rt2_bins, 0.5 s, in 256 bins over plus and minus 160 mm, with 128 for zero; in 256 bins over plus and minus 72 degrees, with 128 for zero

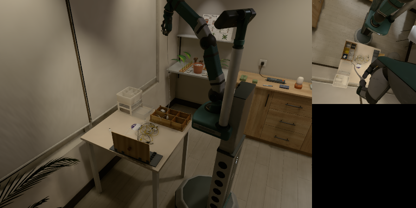R 534 -54 835, 76 -25 -60, -52 31 -80, 1, tips 18 34 107, 18 56 108, 6 45 63. Base. Camera -329 1239 1151, 50 -70 -51, -82 -58 0

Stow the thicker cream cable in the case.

0 152 117 109 128 132 126 255 128 128 128 128 128 128 128 128 128 128 128 128
